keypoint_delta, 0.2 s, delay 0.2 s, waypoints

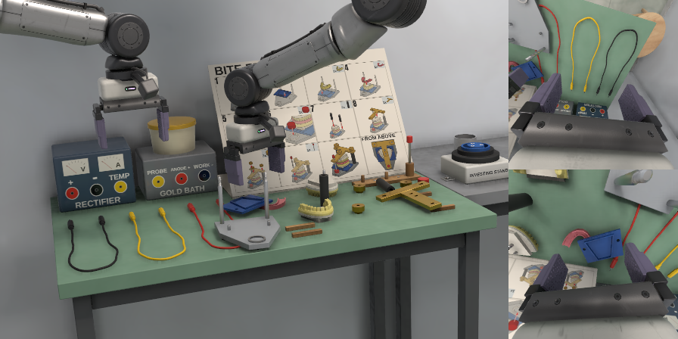R -21 408 1487, 2 100 1, -78 2 -62, 94. L -226 284 1312, 0 100 0, -95 0 -30, 94. Base. Camera 1337, -2 26 96, 100 6 0

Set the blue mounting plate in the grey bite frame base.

R474527509491499511510499491 L500500501501500499501500499 B500500500
